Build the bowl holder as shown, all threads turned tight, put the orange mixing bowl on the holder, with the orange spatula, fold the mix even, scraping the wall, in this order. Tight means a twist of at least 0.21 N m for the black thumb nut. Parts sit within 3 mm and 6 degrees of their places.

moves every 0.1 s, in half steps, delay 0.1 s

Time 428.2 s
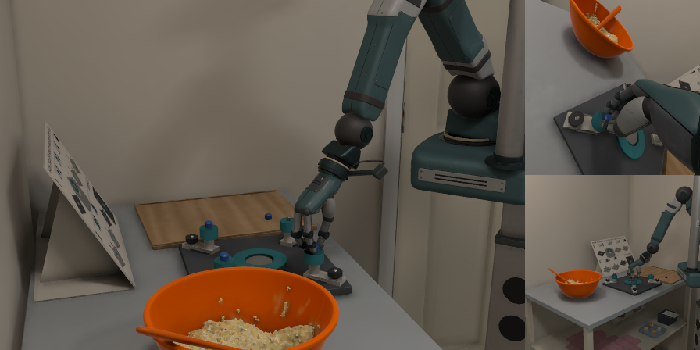C516 R525629567502600501419502442010t515533624i525557626m507559625e579498611

R500492500
hold
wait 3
Rt501506499i499497499m500497499
Rt500499500i500501500m500501500
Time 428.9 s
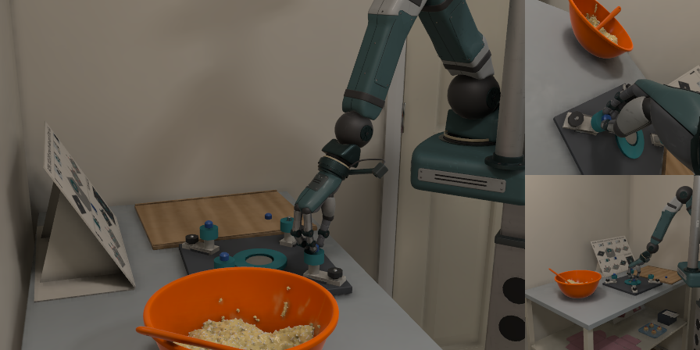C516 R525628567502600501419502442010t515534624i525557626m507559625e580498611

Rt500498500i500502500m500502500
Rt500496500i500505500m500505500
Rt500492500i501511500m500508500
Rt500494500i499509500
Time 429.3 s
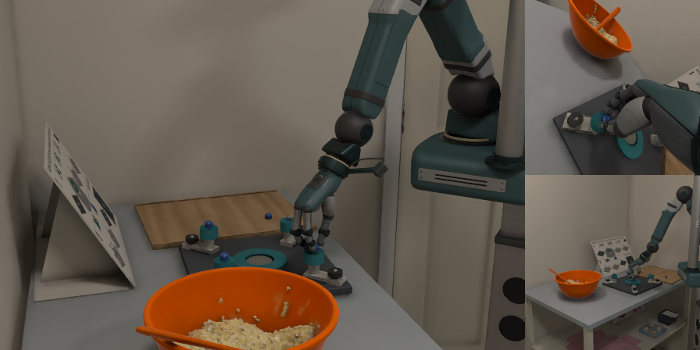C516 R524628567501600501419502442014t515531624i525560626m507561625e580497611

Rt500497500i499505500m500504500
hold
hold
hold
R499488503
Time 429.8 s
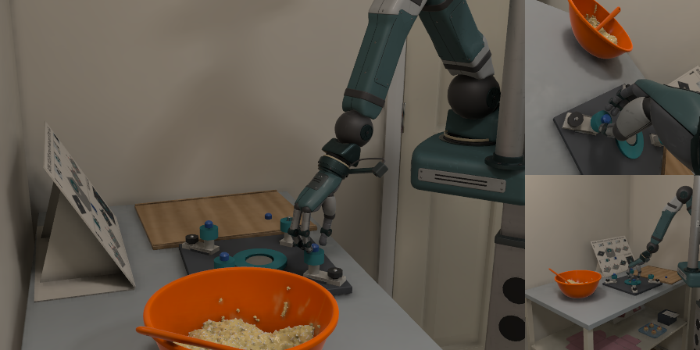C516 R524628567502600501419502442027t515526624i524568626m507568626e580497611

R499468503
R494462525500506500500
R486474565500516500500
R478490596500524500500i500499500m500499500
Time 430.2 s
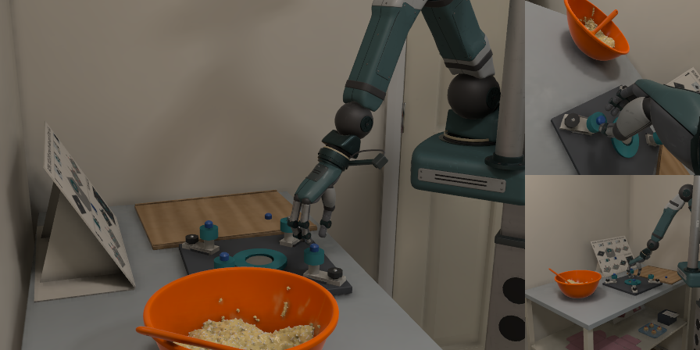C516 R524623569502600501418502443026t515526624i524568626m507568626e583495614

R474498609500526500500
R473500611500528500500t500501500
R473500616500528500500
R471500620501530502500
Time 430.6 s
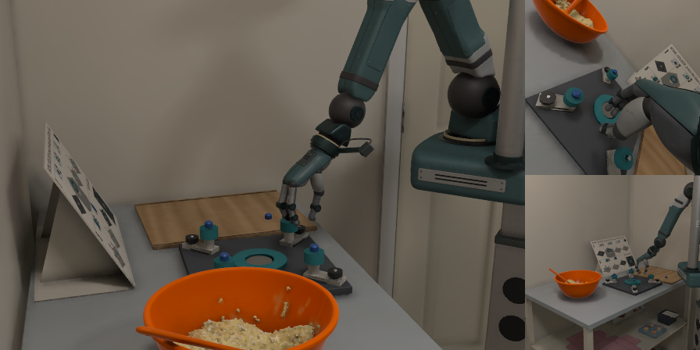C516 R519621589502600500409502459026t515526624i524567626m507567625e583492623

R471500620501530502500
R471500620502530499500i500499500m500499500
R471500620502530499500
R472500621502530499500t500501500
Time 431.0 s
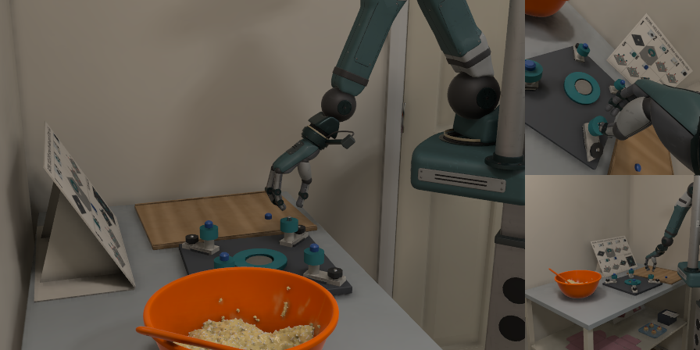C516 R514621612502600500402502479025t515527624i524567626m507567625e582491631

R472500621503530501500
R473504619501528502500
R475508615501526502500
R479516603502524499500
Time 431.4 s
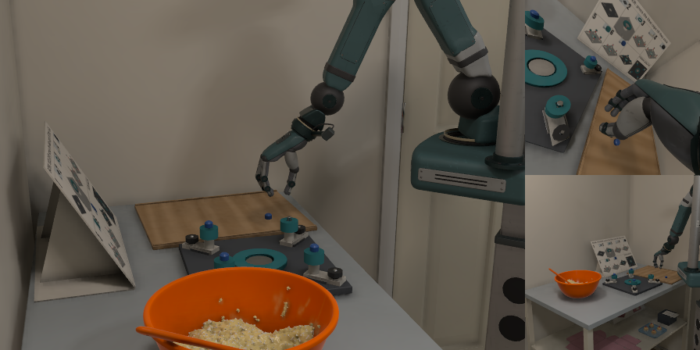C516 R508622638502600499400502503023t515528624i524566626m507566625e579492641

R483530586502520499500
R486546568501514502500
R488556552501510502500
R493554538500508500500
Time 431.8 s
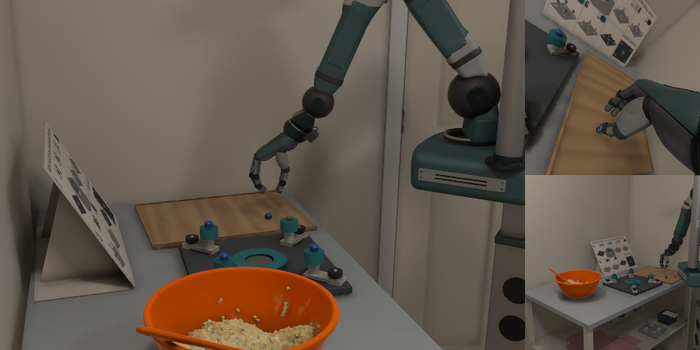C516 R504629653502600499401502515023t515528624i524566626m507566625e570498648

R497540525
R500524514501502502500
hold
R500502504
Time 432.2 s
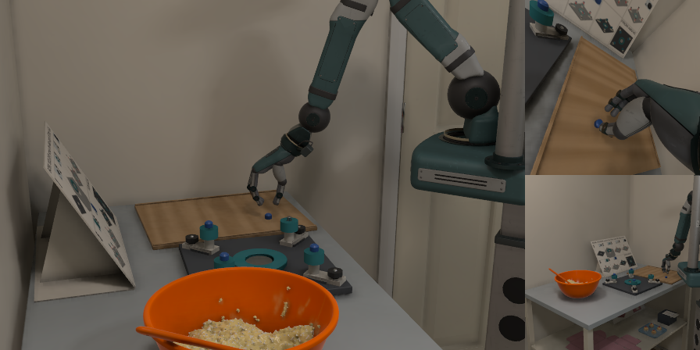C516 R503636657502600499402502518023t515528624i524566626m507566625e566502650

hold
hold
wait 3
R500510500
R500522500
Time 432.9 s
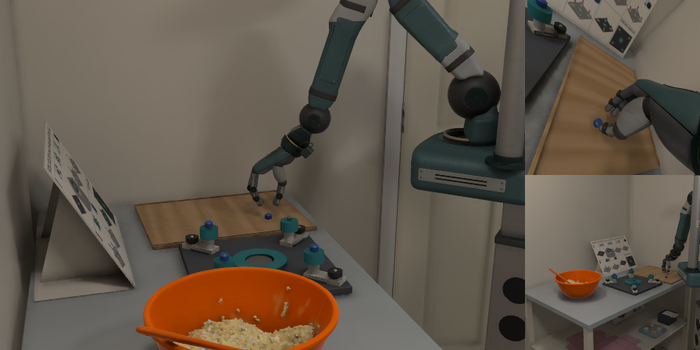C516 R503636658501600500402501519023t515528624i524566626m507566625e566502650

R498532501
R498534501
R500528500
R502520499
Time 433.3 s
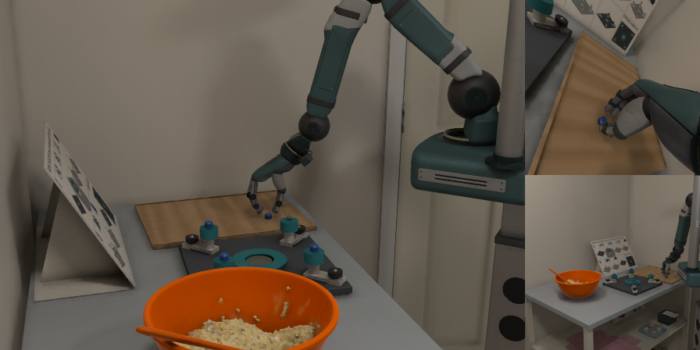C516 R503642658501600500402501519023t515528624i524566626m507566625e561506651

R500510500
hold
R501500502
hold
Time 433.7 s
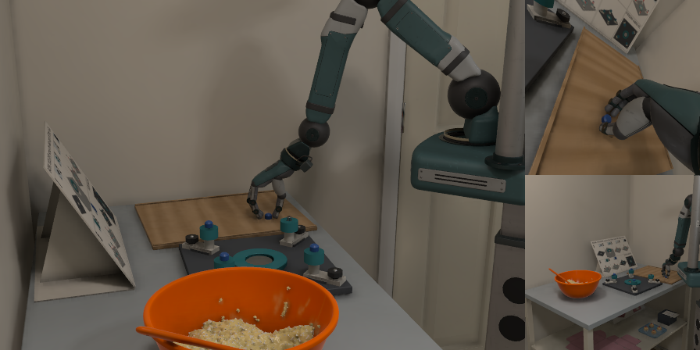C516 R503645658501600500402501519023t515528624i524566626m507566625e559508651

hold
hold
Rt500505500i500493500m500495500
hold
Rt500505500i500493500m500494500
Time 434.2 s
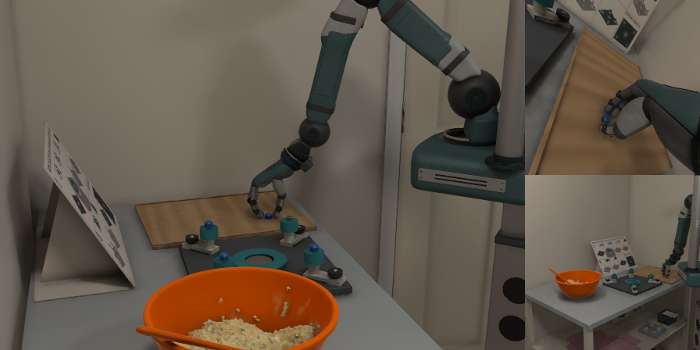C516 R503645658501600500402501519018t515530625i524563626m507564626e559508651

Rt500505500i500493499m500494500
Rt499500500i500498499m500494500
Rt500502499i499497499m500499499
Rt501506498i499497499m500499499
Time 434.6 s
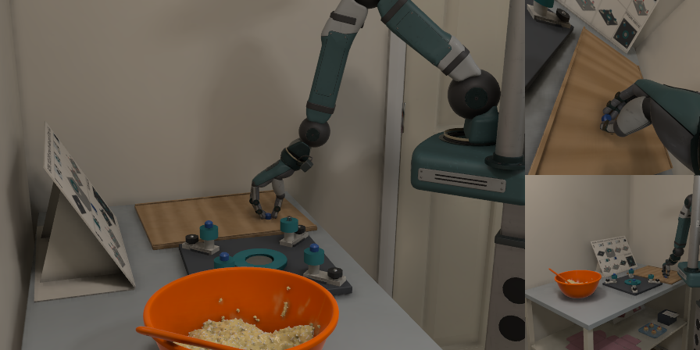C516 R503645658501600500402501519012t515531625i524558626m507558626e559508651

hold
hold
Ri499496499
hold
hold
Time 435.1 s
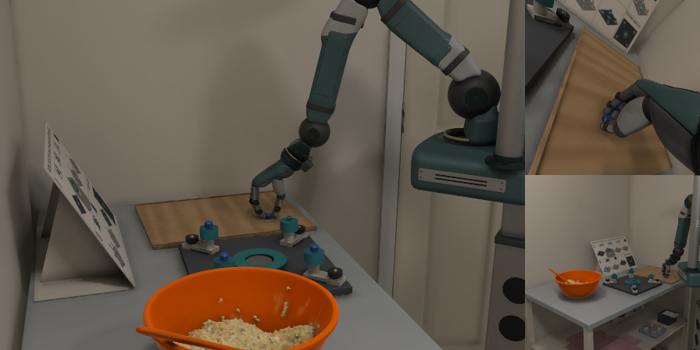C516 R503645658501600500402501519012t515532624i524558626m507559626e559508651

R501490497
R502478492
R503456486500496500500
R506440480500494500500
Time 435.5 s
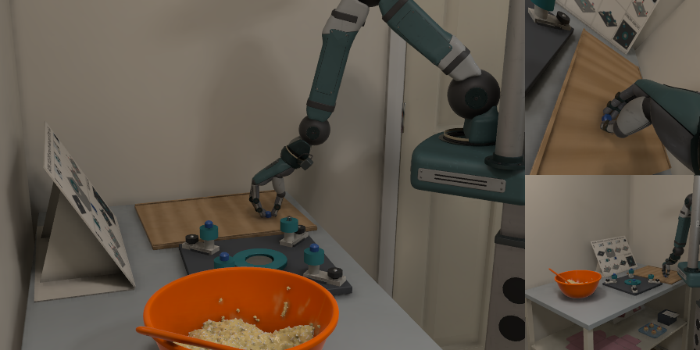C516 R503643657501600500402501518012t515532624i524558626m507559626e561507651

R507434470499492498500
R509438461499492498500
R510448449500488500500
R514460432500484500500
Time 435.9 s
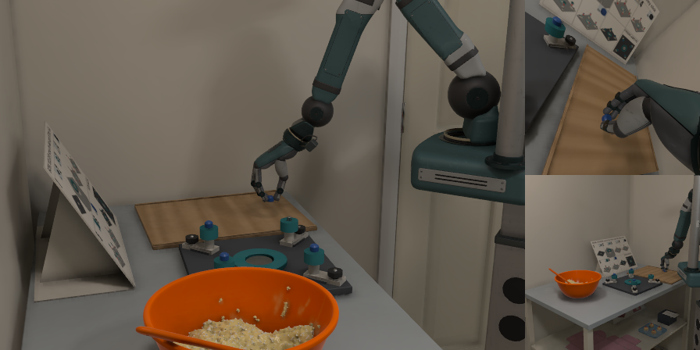C516 R505630652502600500401502514012t515532624i524558626m507559626e571498646

R518476416500480500500
R519488403499476498500
R521496395499474498500
R522500392500472500500
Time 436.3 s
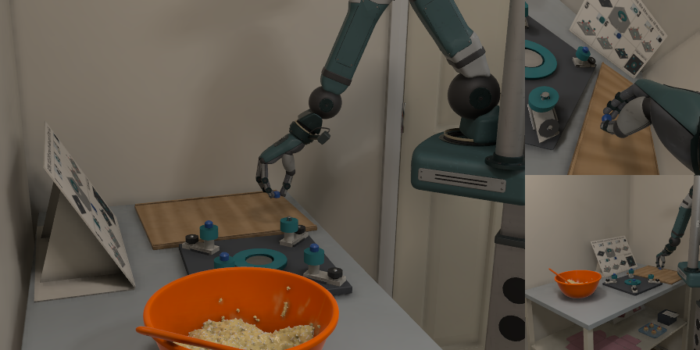C516 R508624636502600500400502499012t515532624i524558626m507559626e578493640

R522502399500474500500m499498499
R519500413497480499500
R515500437497486499500
R510500459500490500500
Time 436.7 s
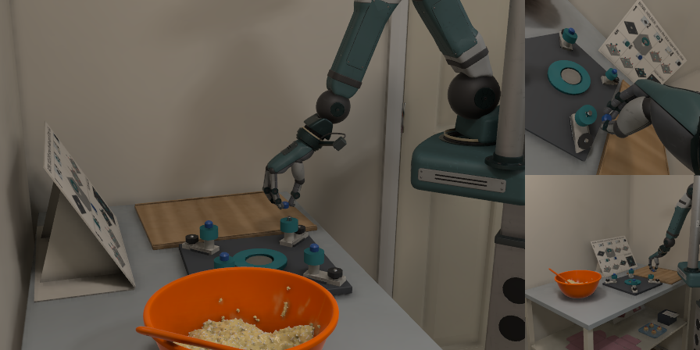C516 R512624617502600501402502482011t515532624i524558626m506559625e579493632

R505502478
hold
hold
hold
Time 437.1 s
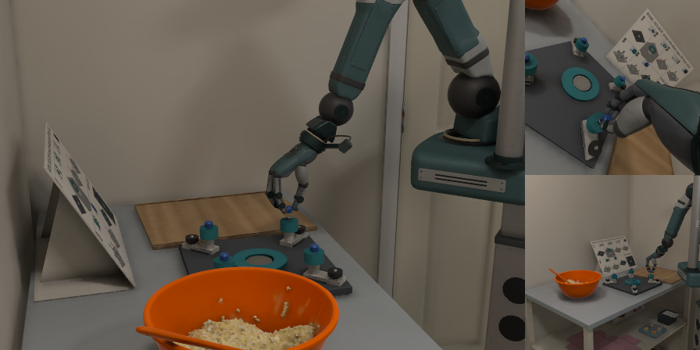C516 R514624611502600501403502477011t515532624i524558626m506559625e580493630

R502498499500500500500
hold
R500500500
hold
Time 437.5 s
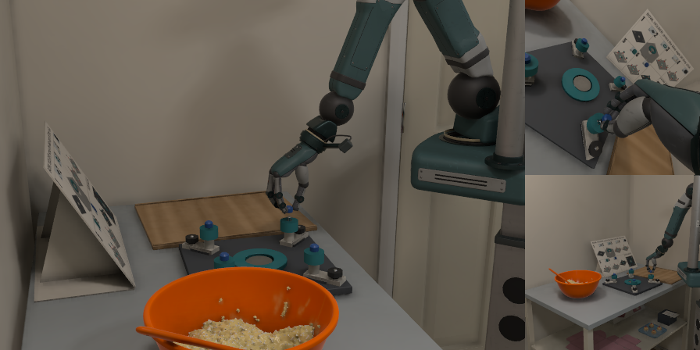C516 R514624611502600501403502477011t515532624i524558626m506559625e580493630

hold
hold
R502504499
R505510497
R503514498
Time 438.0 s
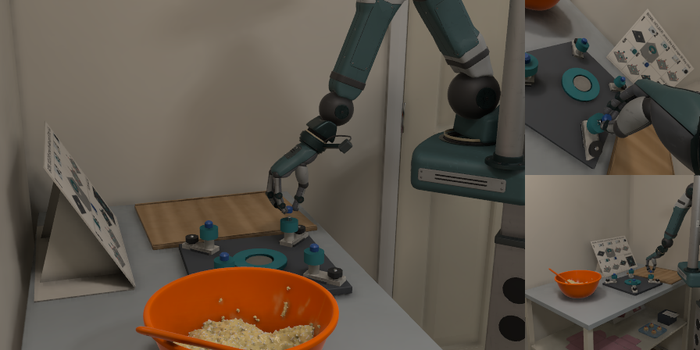C516 R514624611502600500403502477011t515532624i524558626m506559625e579493630

R502516499
R500514500
R500512500500500500500
R500508500
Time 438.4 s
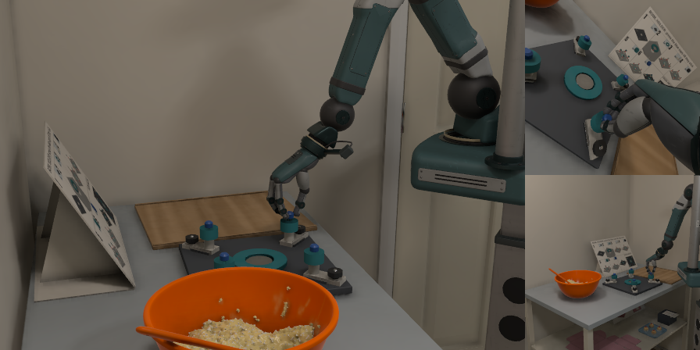C516 R514627611502600500403502477011t515532624i524558626m506559625e577494630

hold
hold
hold
hold
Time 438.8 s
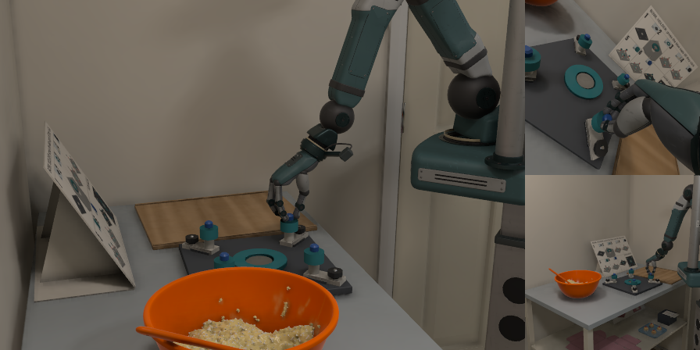C516 R514628611502600500403502477011t515532624i524558626m506559625e576495629

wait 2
Rt500503500i500498500m500499500
Rt500499500i500499500m500499500
Rt500498500i500502500m500502500
Rt500496500i500504500m500504500
Rt501493500i500512500m500509500
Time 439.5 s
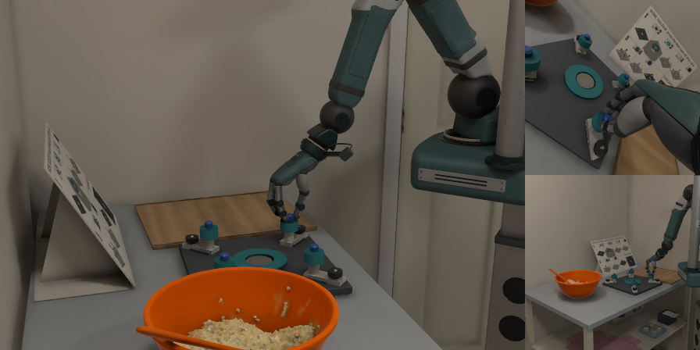C516 R514628611502600500403502477013t514531625i524559626m506559626e576495629

Rt501495500i500509500m500508500
Rt500498500i500505499m500505500
Rm500501500
Rt500501500
